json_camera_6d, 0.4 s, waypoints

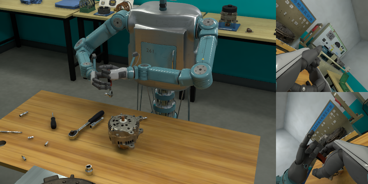R -128 -50 1555, 93 17 -33, -37 45 -81, 53, tips 15 12 125, 21 81 125, 4 81 125. L -189 -105 1560, -91 -19 38, 42 -40 82, 0, tips 55 -100 78, 24 -43 55, 5 -41 54. Base. Camera 958, -1 -87 -48
{"right": {"position": [-0.128, -0.050, 1.555], "rotation": [-0.011, -0.874, -0.485, -0.373, 0.454, -0.809], "gripper": 0.053, "thumb": [0.015, 0.012, 0.125], "index": [0.021, 0.081, 0.125], "middle": [0.004, 0.081, 0.125]}, "left": {"position": [-0.189, -0.105, 1.560], "rotation": [0.005, -0.897, -0.441, 0.420, -0.399, 0.815], "gripper": 0.000, "thumb": [0.055, -0.100, 0.078], "index": [0.024, -0.043, 0.055], "middle": [0.005, -0.041, 0.054]}, "base": [0.000, 0.000, 0.000]}

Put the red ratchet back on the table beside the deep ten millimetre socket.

{"right": {"position": [-0.128, -0.049, 1.556], "rotation": [-0.010, -0.874, -0.485, -0.373, 0.454, -0.809], "gripper": 0.038, "thumb": [0.016, 0.020, 0.125], "index": [0.021, 0.072, 0.125], "middle": [0.004, 0.072, 0.125]}, "left": {"position": [-0.189, -0.106, 1.560], "rotation": [0.003, -0.898, -0.440, 0.420, -0.398, 0.815], "gripper": 0.000, "thumb": [0.054, -0.100, 0.078], "index": [0.023, -0.048, 0.055], "middle": [0.005, -0.046, 0.052]}, "base": [0.000, 0.000, 0.000]}
